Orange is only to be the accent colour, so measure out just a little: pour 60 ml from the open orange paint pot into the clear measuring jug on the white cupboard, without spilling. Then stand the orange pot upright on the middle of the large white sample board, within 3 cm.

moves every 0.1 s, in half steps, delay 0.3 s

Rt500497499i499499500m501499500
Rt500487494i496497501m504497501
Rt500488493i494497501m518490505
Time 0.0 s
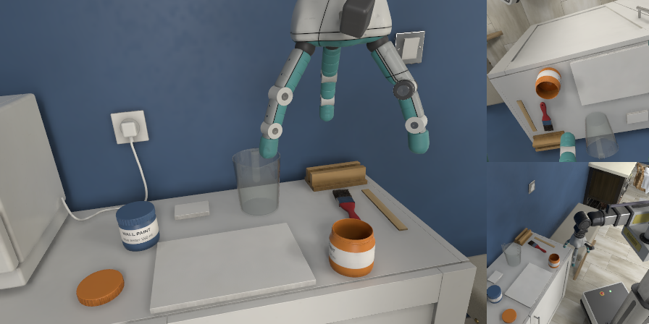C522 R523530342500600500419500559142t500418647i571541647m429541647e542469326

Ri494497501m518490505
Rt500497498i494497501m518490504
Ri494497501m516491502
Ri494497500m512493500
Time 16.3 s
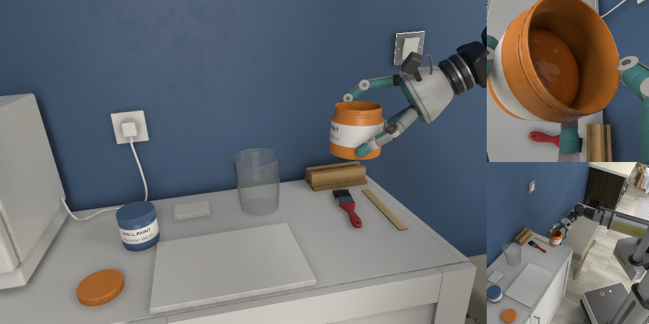C522 R547547398417551523514479597078t500428649i533522650m476516653e604515359

R500462500e497456501
R502472501e499468502
R501484498e500484500
R500494500
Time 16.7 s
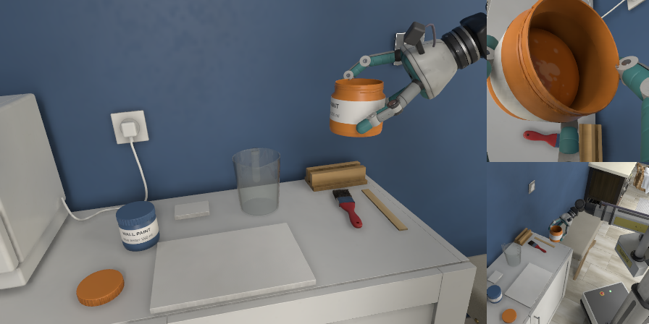C522 R547537398418552523514479597078t500428649i533522650m476516653e603505359

R500498500
hold
hold
R497498505
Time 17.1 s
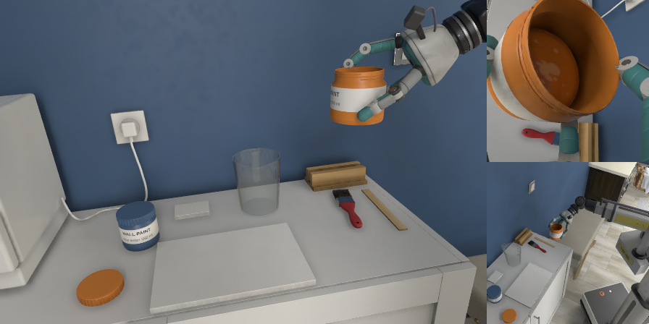C522 R547533398418553523514479597078t500428649i533522650m476516653e603501359

R491498514500498500500
R484500530500494500500
R474500545500490500500
R465500565501488498500
R455502578501484498500
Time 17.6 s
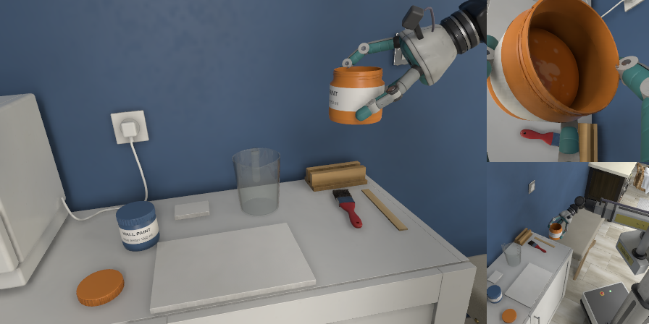C522 R546533399418553523513479597078t500428649i533522650m476516653e603501361

R449502589502482496500
R444504595502480496500
R443510599501480494500
R443520599501482489500
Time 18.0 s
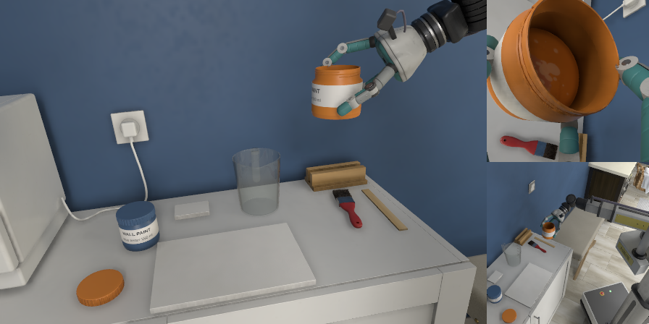C522 R540534411417553516505478598078t500427649i533522650m476516653e597501377

R445530598500482482500
R448538593499482478500
R450544587499484473500
R456546579501486470500
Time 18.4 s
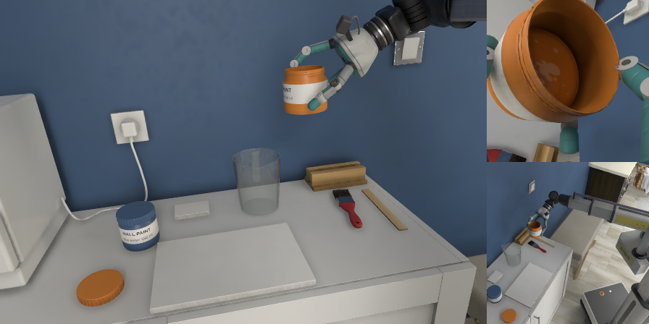C522 R528536431418558505490478597078t500428649i533522650m476516653e585500403

R463542569502488468500
R469538556503490470500
R477530544502492477500
R483522532502494481500
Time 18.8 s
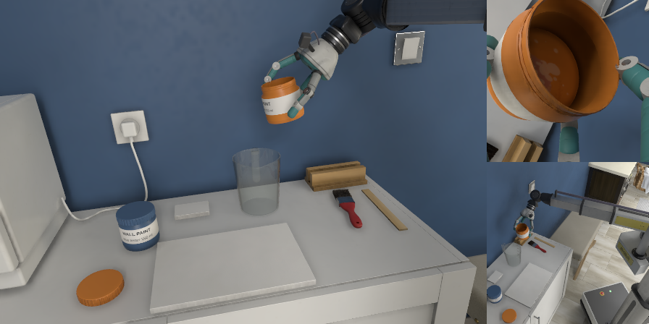C522 R519545448430571496475481595078t500428649i533522650m476516653e569501427

R490514522501496487500
R494508513502498492500
hold
hold
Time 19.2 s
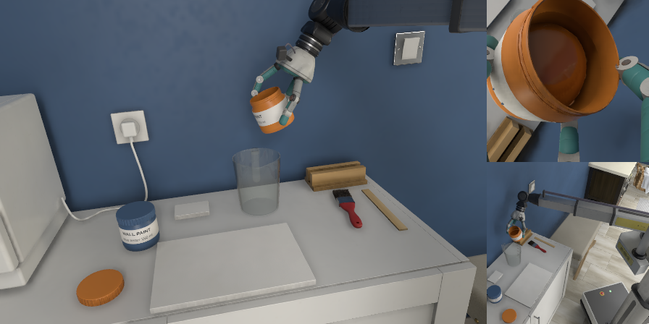C522 R514552458444583493466485593078t500428649i533522650m476516653e557501439

hold
hold
hold
hold
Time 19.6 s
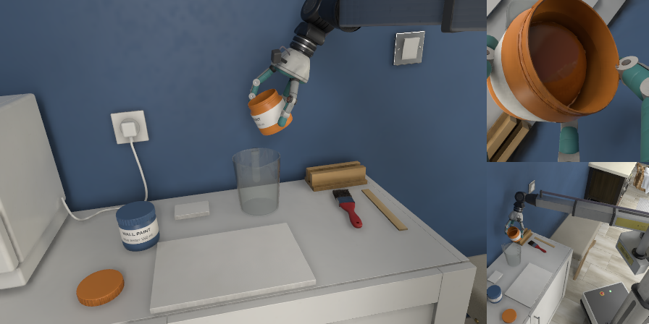C522 R513553460448585493465486593078t500428649i533522650m476516653e554501440

hold
R500506500501500494500
R498514499500502487500
R496520498501502478500
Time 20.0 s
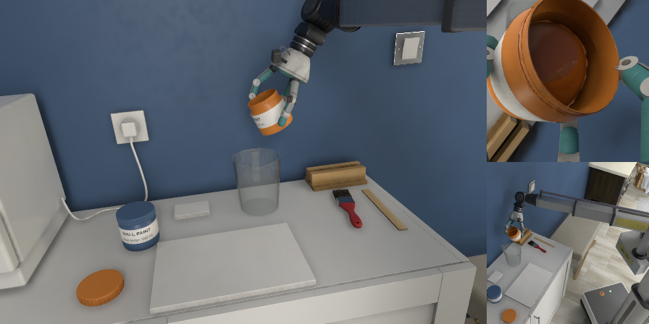C522 R513553460447585493465485593078t500428649i533522650m476516653e554501440

R496522498503500475500
R495524497505500471500
R494524499505500467500
R492520498503500466500
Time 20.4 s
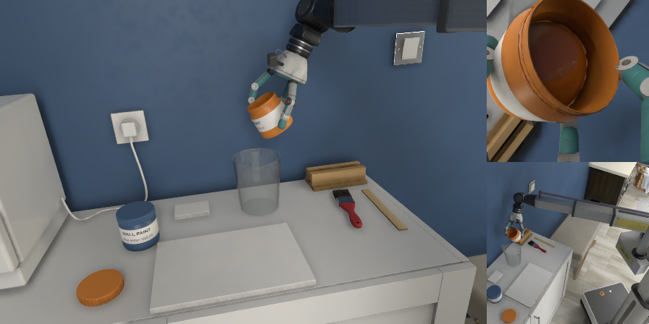C522 R513555460455589494465488593078t500428649i533522650m476516653e550501440

R492516498503500466500
R490512498505500467500
R490508498505500469500
R492504498503500475500
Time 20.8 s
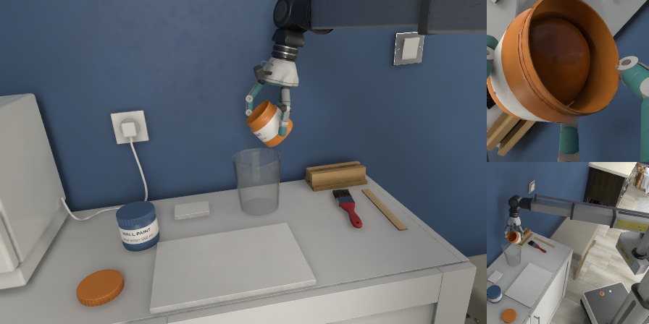C522 R512560460475597497462494592078t500428649i533522650m476516653e538501439

R496500500502500481500
R496498498501500487500
R499498497502500490500
R500500500501500494500
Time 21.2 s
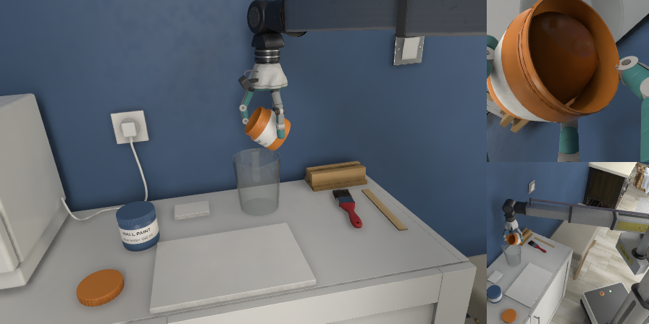C522 R511562459496600499462499592078t500428649i533522650m476516653e525501438

R498500499501500494500
R498500499500500496500
R498498499501500494500
R498498499501500494500
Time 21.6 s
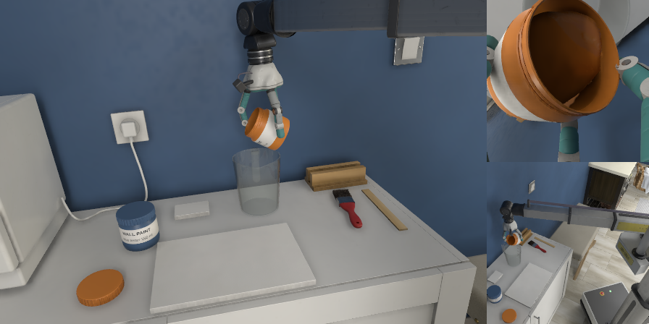C522 R510562459504600501462501592078t500428649i533522650m476516653e521501437

R496498498500500496500
R498498499500500496500
R500498500501500494500
R498498499501500494500
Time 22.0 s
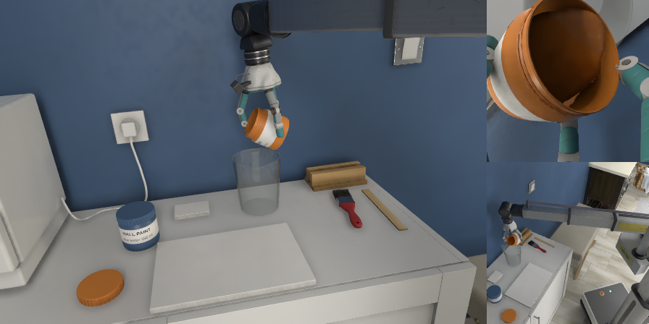C522 R510562460507600501462502592078t500428649i533522650m476516653e518501437

R498498499500500496500
R500498500500500496500
R500498500501500494500
R498498499501500494500
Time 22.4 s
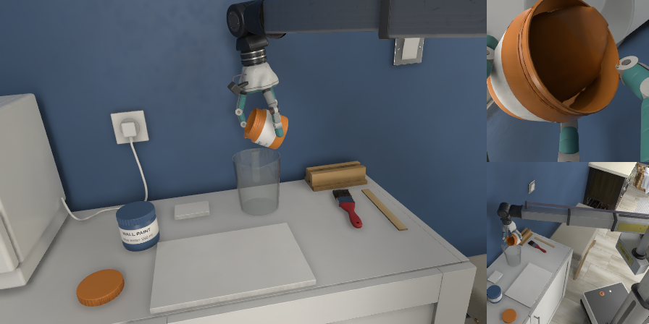C522 R510562459511599502462503592078t500428649i533522650m476516653e515501437

R496498498500500496500
R498498499500500496500
R498496499501500494500
R498496499501500494500
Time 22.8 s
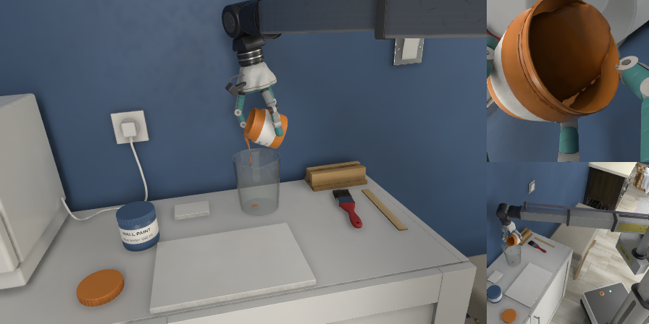C522 R510562459515599502462504592078t500428649i533522650m476516653e513501436

R496496498501500494500
R498496499500500496500
R498496499500500496500
R498498499500500496500
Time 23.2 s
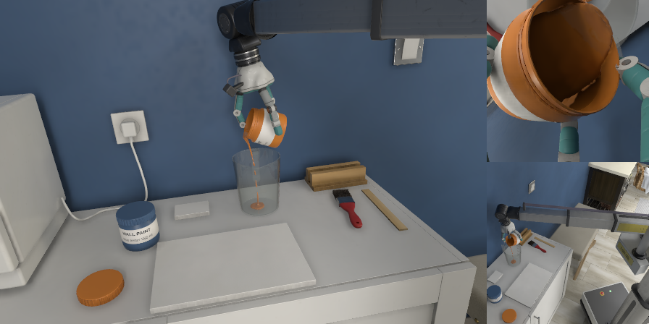C522 R509561459519598502462505592078t500428649i533522650m476516653e511501436

R498498499501500494500
R498496499501500494500
R500496500501500494500
R498496499500500496500
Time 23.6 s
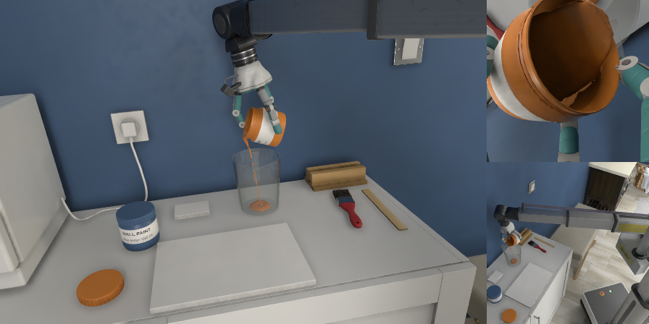C522 R509561459522597503462506592078t500428649i533522650m476516653e508501436

R498496499500500496500
R498496499501500494500
R498496499
R498496499500500496500
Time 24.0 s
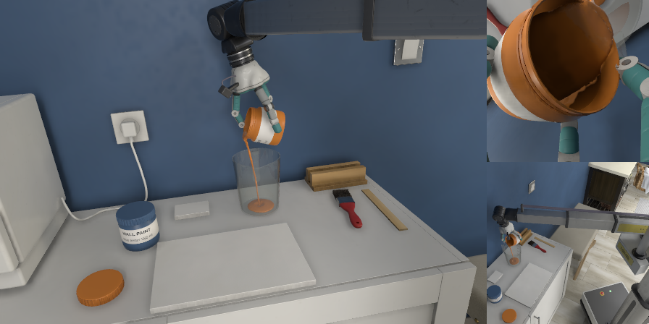C522 R509560459526596503462507592078t500428649i533522650m476516653e506501436

R498496499500500496500
hold
hold
hold
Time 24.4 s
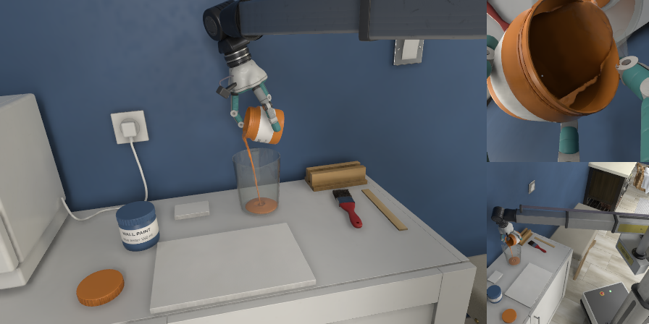C522 R508559459529596504463508592078t500428649i533522650m476516653e504501436

hold
hold
hold
R501498498501500498500
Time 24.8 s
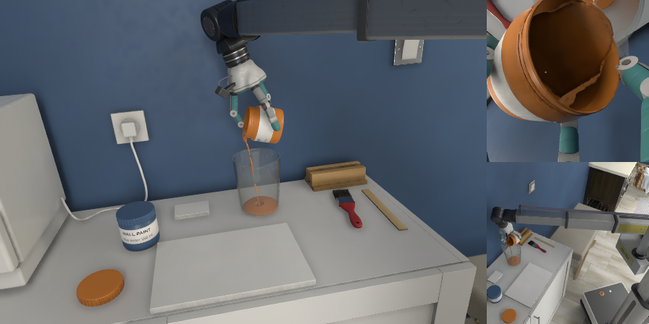C522 R508559459531595504463509592078t500428649i533522650m476516653e503501436

hold
R498498499502500496500
hold
R498498499
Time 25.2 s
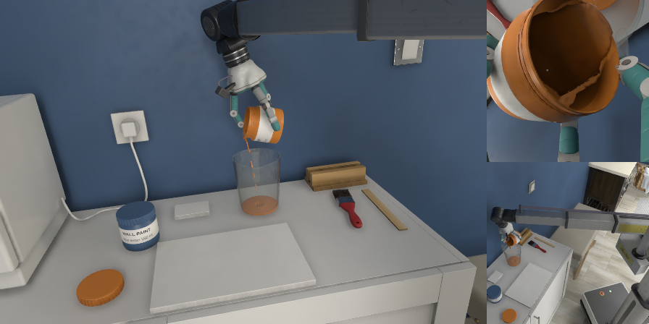C522 R508559459531595504463508592078t500428649i533522650m476516653e503501436

hold
hold
hold
hold
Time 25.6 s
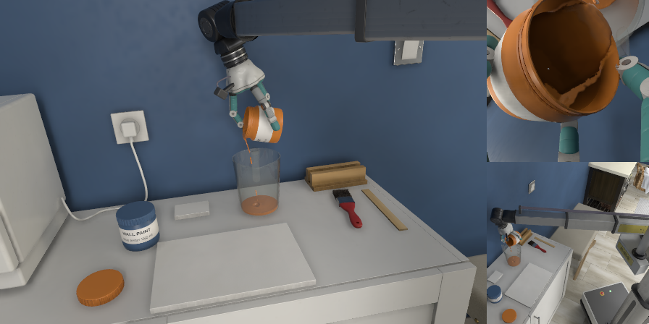C522 R508559459533594505463508593078t500428649i533522650m476516653e502501435

hold
hold
hold
hold
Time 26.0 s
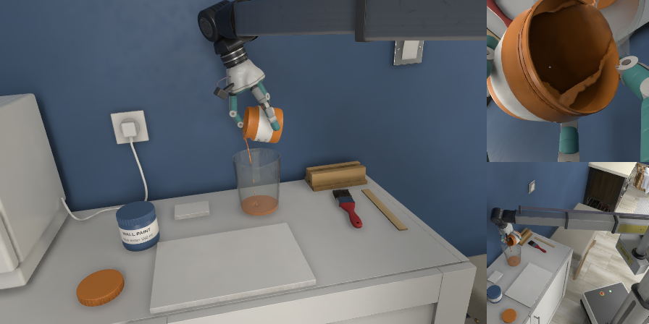C522 R508559459533594505463508593078t500428649i533522650m476516653e502501435

R504502502497500505500
R506506501497500512500
R509510500498500519500
R510510498497500525500
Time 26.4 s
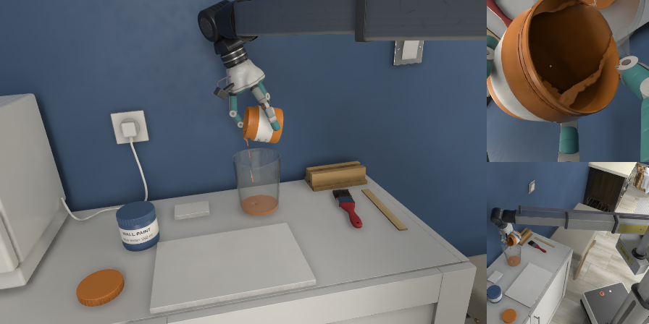C522 R508559459533594505463508593078t500428649i533522650m476516653e502501435

R513510501496500531500
R516510503495500535500
R514506502494500537500
R513500501496500538500
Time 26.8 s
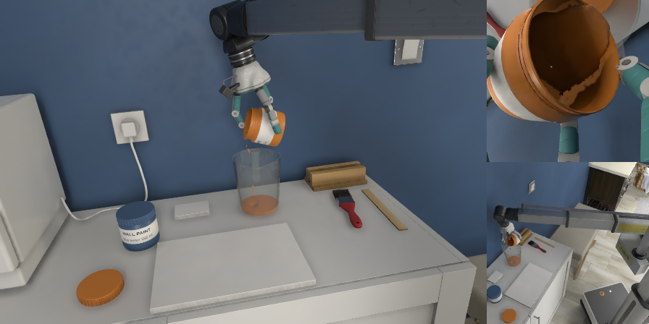C522 R509561459524597503462506592078t500428649i533522650m476516653e509501436

R513494501495500540500
R513490500495500540500
R513486501494500537500
R509480500494500537500
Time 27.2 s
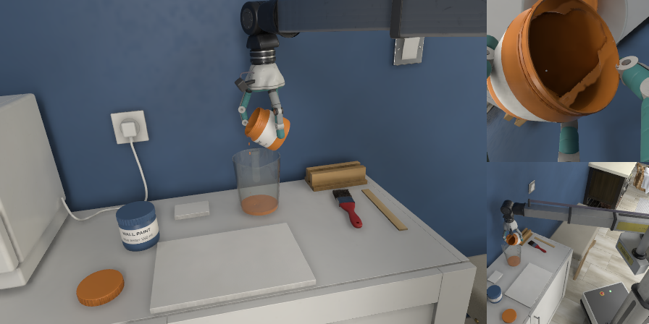C522 R511562459500600500462500592078t500428649i533522650m476516653e525501438

R508474502494500537500
R508470502496500538500
R508466502496500538500
R506462501496500538500
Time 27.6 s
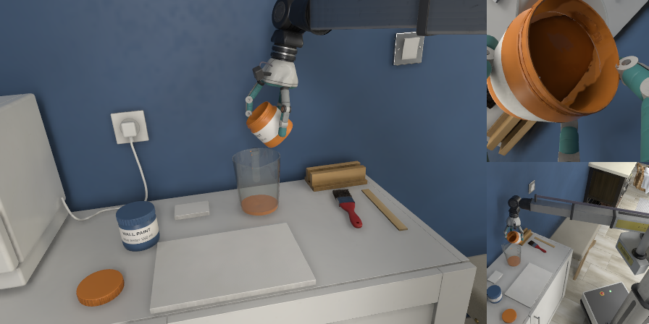C522 R512560460470595496463492593078t500428649i533522650m476516653e541501439

R504456500496500538500
R503452499496500538500
R503448499494500537500
R503446499494500537500
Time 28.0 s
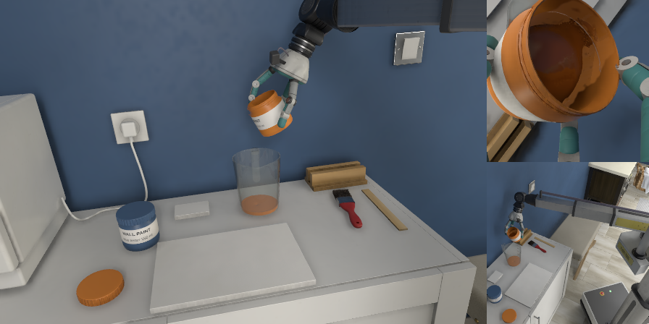C522 R513553460447584493466486593078t500428649i533522650m476516653e554501440

R502452501496500531500
R500462500498498523500
R498474499497498516500
R500482500497500512500
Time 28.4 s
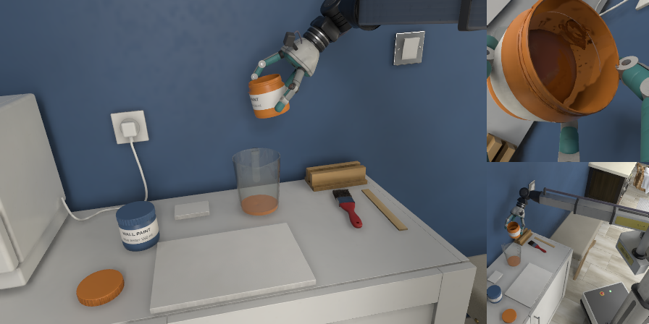C522 R513542460427567491470481594078t500428649i533522650m476516653e565501441

R503486499498500508500
R501490498499500506500
R500494500500500504500
R500494500
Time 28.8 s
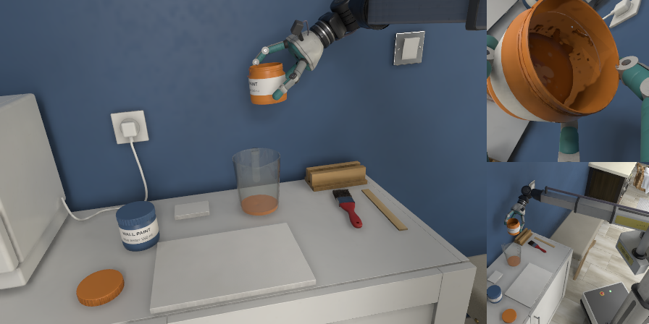C522 R512536460419557489472479594078t500428649i533522650m476516653e569501442

R500496500499500502500
hold
hold
hold
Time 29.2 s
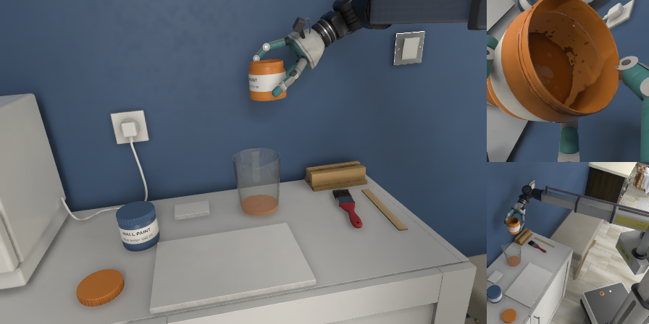C522 R512534460417555489473478594078t500428649i533522650m476516653e570501442

hold
hold
hold
hold
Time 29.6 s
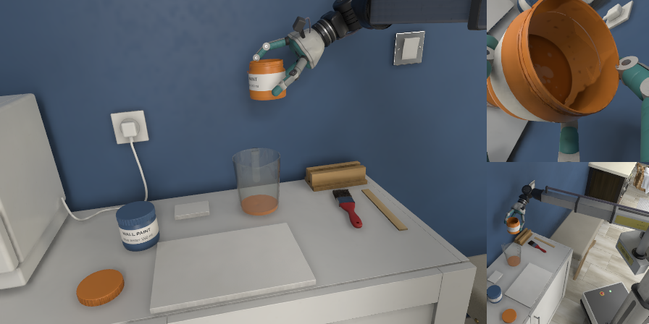C522 R512534460417554489473478594078t500428649i533522650m476516653e570501442

hold
hold
hold
hold
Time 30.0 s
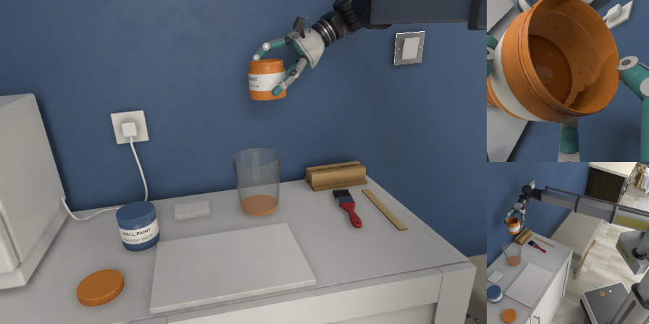C522 R512534460417554489473478594078t500428649i533522650m476516653e570501442

hold
hold
R496500494500502500500
R488500488500504500500
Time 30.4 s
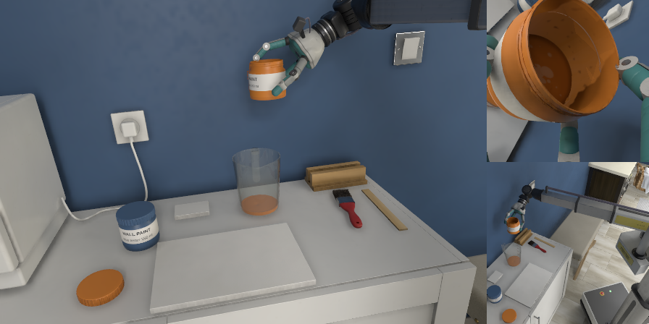C522 R512534460417554489473478594078t500428649i533522650m476516653e570501442

R476498476500508500500
R464498463500512500500
R451500448500518500500
R442500435500522500500
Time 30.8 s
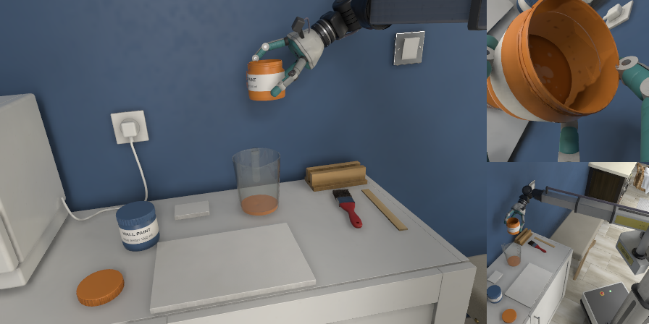C522 R512534459417555490474478594078t500428649i533522650m476516653e569501441

R438498420500526500500
R439498409500528500500
R443498400500530500500
R452500396500532500500
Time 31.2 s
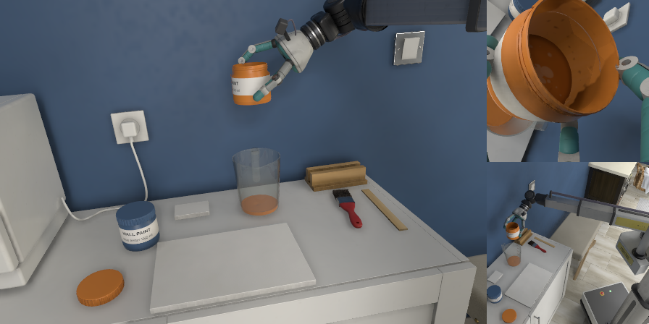C522 R502534450416555500485478596078t500428649i533522650m476516653e562501426

R462500392500534500500
R474498391500534500500
R487498397500532500500
R497498408500530500500
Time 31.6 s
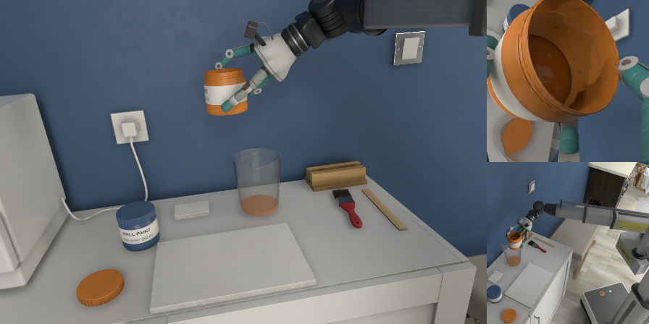C522 R490534431418555517506478597078t500428649i533522650m476516653e552501398

R504500425500526500500
R508500440500520500500
R508500460500512500500
R506500474499506502500
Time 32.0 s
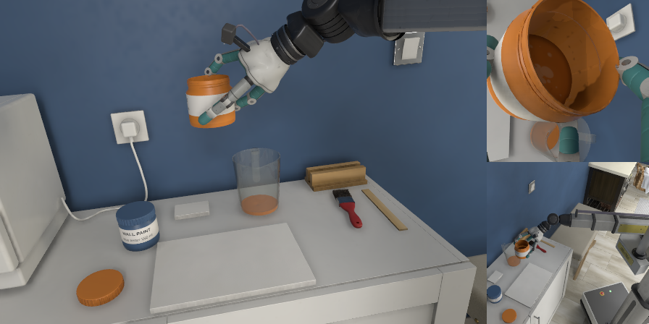C522 R487534411424554535528478593078t500428649i533522650m476516653e548501368

R503500488499504502500
hold
R500500500500500500500
hold
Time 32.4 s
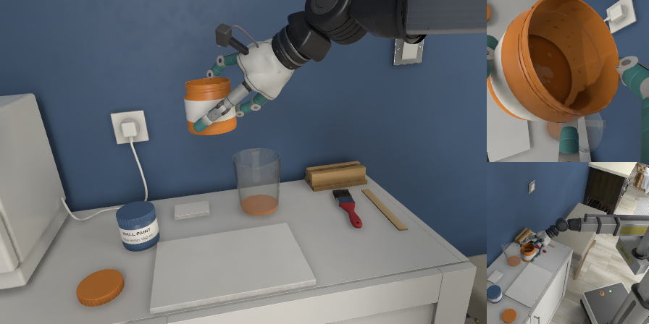C522 R488534402428554543537477590078t500428649i533522650m476516653e548501356

hold
hold
hold
hold
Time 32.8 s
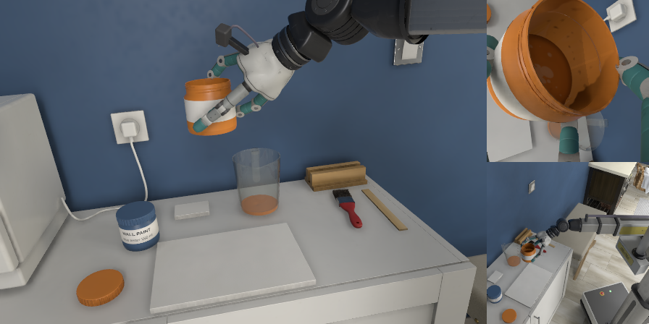C522 R488534401428554544538478590078t500428649i533522650m476516653e548501355

hold
hold
hold
R501502498
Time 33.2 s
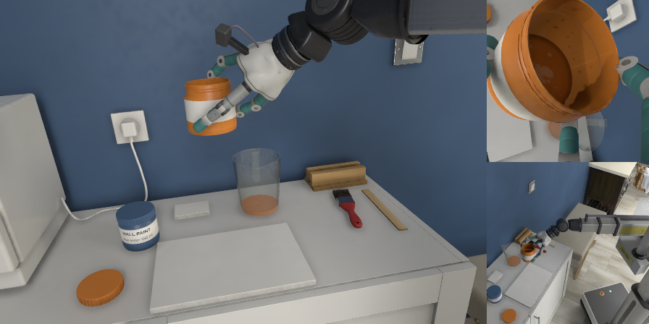C522 R488534401428554544538478590078t500428649i533522650m476516653e548501355

R501506498
R500514500e500516500
R502524501e500524500
R502534501e500536500
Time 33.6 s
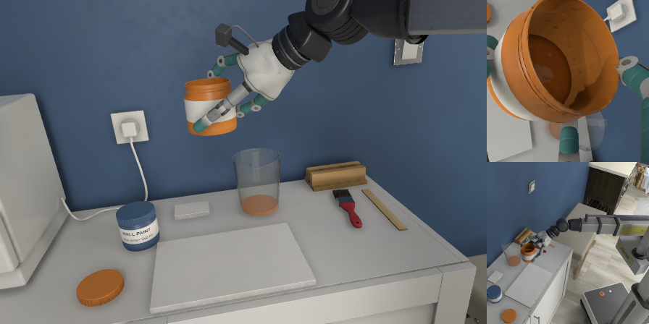C522 R488534401428554544538478590078t500428649i533522650m476516653e548501355

R500542500e500542500
R500550500e497546501
R500558500e497548501
R501560498e497548501
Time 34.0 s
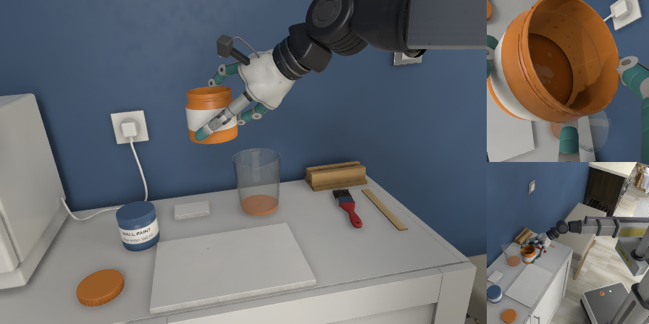C522 R488539401428554544538478590078t500428649i533522650m476516653e548505355

R501556498e497548501
R501552498e500548500
R500552500e500548500
R500552500e499548502
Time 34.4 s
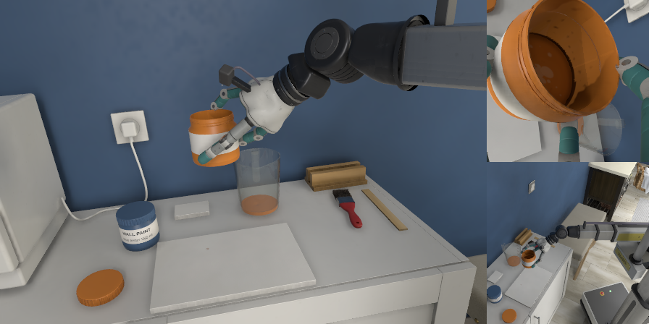C522 R488549401429556543537478590078t500428649i533522650m476516653e548515355

R500552500e500548500
R502552501e500548500
R502552501e500548500
R500554500e500548500
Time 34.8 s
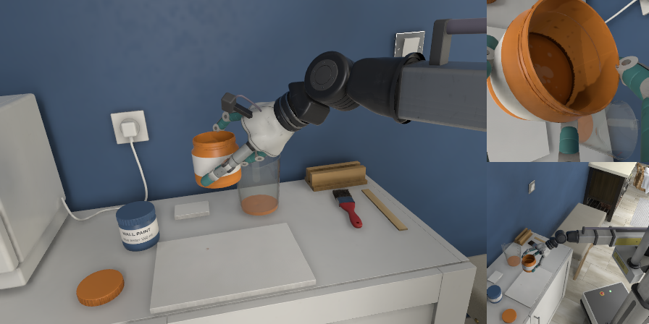C522 R488559401429556543538478590078t500428649i533522650m476516653e548525355

R501554498e498548499
R501552498e498548499
R500552500e500548500
R500554500e497548501
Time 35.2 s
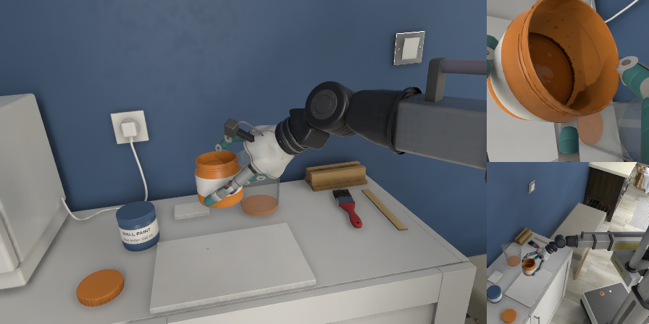C522 R488569401429556543538478590078t500428649i533522650m476516653e548535355

R500554500e500548500
R501554498e500548500
R500554500e500548500
R500552500e500548500
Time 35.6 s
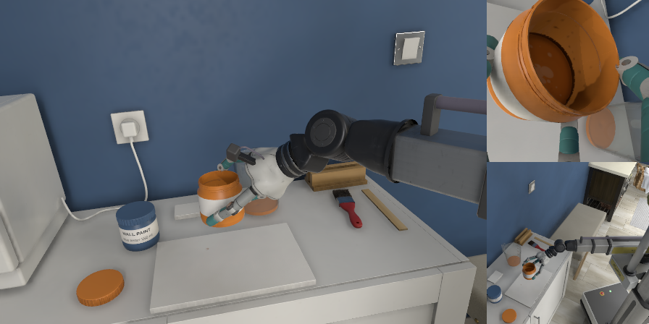C522 R488579401429556543538478590078t500428649i533522650m476516653e547545355

R502552501e500548500
R503552499e500548500
R501552498e500548500
R500548500e501548498
